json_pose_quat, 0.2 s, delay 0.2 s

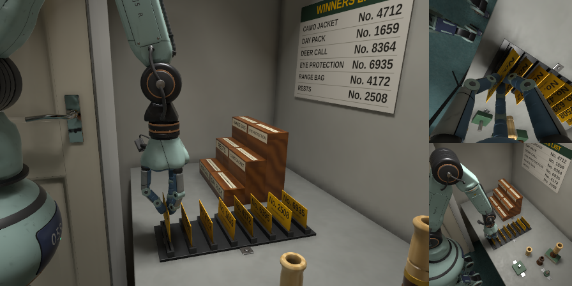R 299 -43 86, 1 0 -100, 100 0 1, 3, tips 0 -9 148, 8 5 148, -8 5 148. Base. Camera 232 -591 364, 28 93 -25, 96 -29 2
{"arm": {"position": [0.299, -0.043, 0.086], "rotation": [0.002, 0.708, 0.706, 0.002], "gripper": 0.003, "thumb": [0.000, -0.009, 0.148], "index": [0.008, 0.005, 0.148], "middle": [-0.008, 0.005, 0.148]}, "base": [0.000, 0.000, 0.000]}

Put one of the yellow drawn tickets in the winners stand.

{"arm": {"position": [0.327, 0.016, 0.126], "rotation": [0.009, 0.710, 0.705, 0.005], "gripper": 0.000, "thumb": [0.000, 0.000, 0.143], "index": [-0.003, -0.002, 0.141], "middle": [0.002, -0.002, 0.141]}}
